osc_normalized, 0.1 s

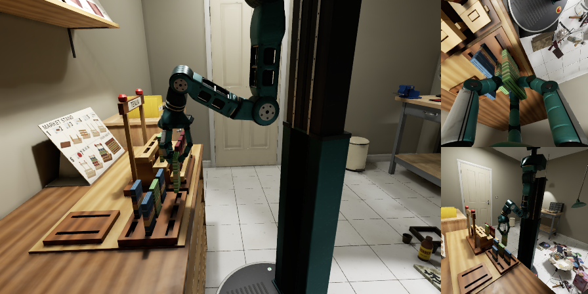R 361 -27 192, 8 23 -97, -30 93 20, 25, tips 0 -24 153, 13 8 152, -20 11 153. Base. Camera 418 712 472, -25 -91 -32, -96 28 -3

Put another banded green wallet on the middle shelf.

[-0.079, -0.126, 0.054, -0.013, 0.003, 0.005, 0.86, 0.000, 0.000, 0.000, 0.000, 0.000, 0.000, 0.000, 0.000, 0.000, 0.000, 0.000, 0.000]
